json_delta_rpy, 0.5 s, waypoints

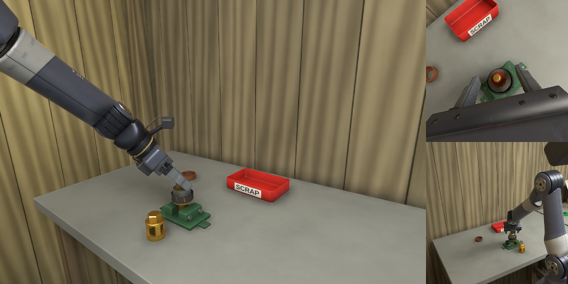R 488 -163 105, 45 -46 -76, -70 -71 1, 69. Base. Camera -58 -477 374, 89 37 -27, 37 -93 -3

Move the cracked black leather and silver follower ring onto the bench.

{"arm": {"position": {"x": -0.3, "y": 0.1, "z": -30.2}}}
